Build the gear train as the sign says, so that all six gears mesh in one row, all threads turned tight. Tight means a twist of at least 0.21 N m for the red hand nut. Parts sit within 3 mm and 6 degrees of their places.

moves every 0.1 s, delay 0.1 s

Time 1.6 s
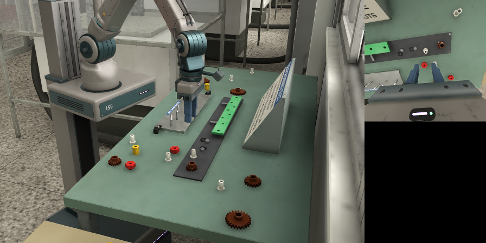C525 R503623514500600500465500406032e461515576

R503526497499497500500
R501517500
R500508501
R500503500500500499500
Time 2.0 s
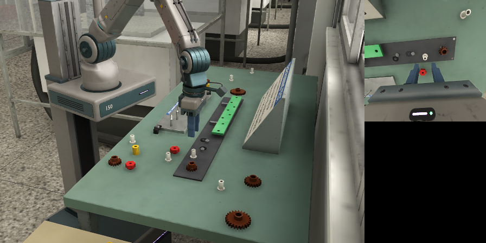C525 R505633513499600500468500405032e466521571

hold
hold
R500499500
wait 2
R500501500
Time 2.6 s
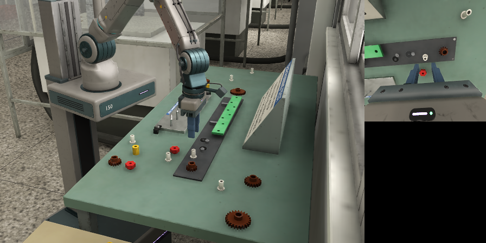C525 R505633513500600500468500405032e466521571

R500507500
R501513500
R501519500e509510497
R500520500
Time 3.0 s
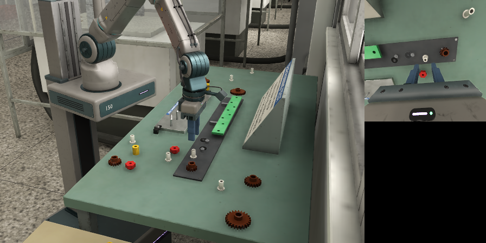C525 R505636513500600500468500405032e467522570

R500517500
R500510500
hold
hold
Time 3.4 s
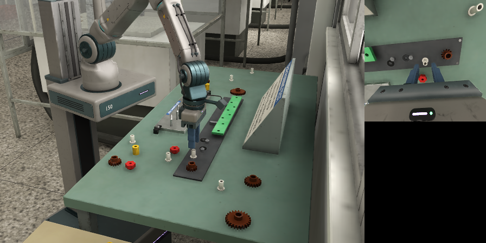C525 R505642512500600500468500405032e470526568

R500500500
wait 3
R500506500
R500513500
R500517500
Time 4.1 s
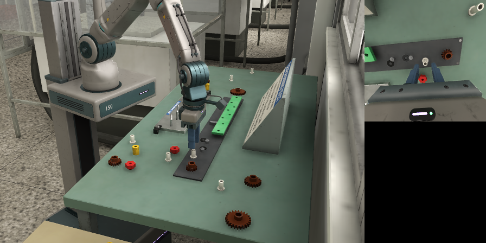C525 R505643513500600500468500405032e470526568

R500517499
R499514500
R500511500
R500506500
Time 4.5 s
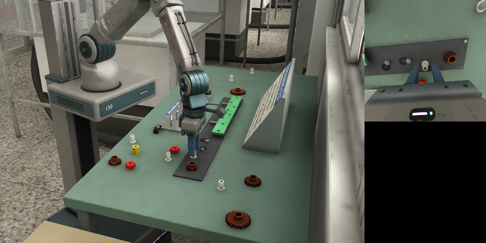C525 R505650512500600500468500405032e472530566

hold
hold
R500500501500499500468
hold
